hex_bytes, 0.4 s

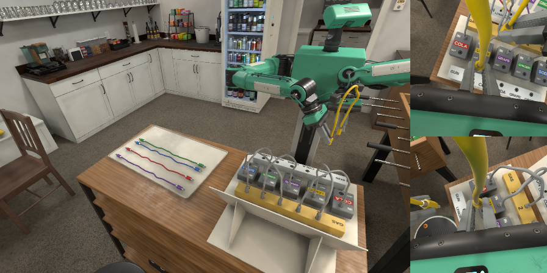R 433 475 627, 47 79 -40, -66 1 -75, 14. L 504 472 687, -21 79 -58, -94 0 35, 14. Base. Camera 775, -3 57 82, 100 5 0

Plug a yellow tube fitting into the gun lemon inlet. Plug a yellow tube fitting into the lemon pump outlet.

5AE7D9B5E80E7FF7F6FFF5717DBB368127FC7E7FFF800800800
